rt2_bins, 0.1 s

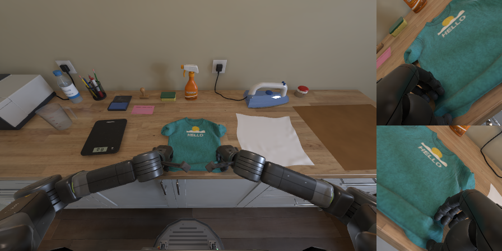R 350 -140 926, 1 1 -100, 99 11 1, 33, tips 15 23 124, 21 71 125, 4 72 125, -13 72 122, -28 74 109. L 350 84 926, 1 0 -100, -99 10 -1, 33, tips 15 -24 124, 21 -72 126, 4 -71 125, -13 -72 122, -27 -74 110. Base. Head 0 48. Camera 69 -1 1480, 67 0 -74, 0 -100 0

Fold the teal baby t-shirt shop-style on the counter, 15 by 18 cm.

0 128 128 128 128 128 128 161 128 127 129 128 128 128 128 128 128 128 128 128 128 128 128 128 128 128 128 128 128 161 128 129 128 128 128 128 128 128 128 128 128 128 128 128 128 128 128 128 128 128
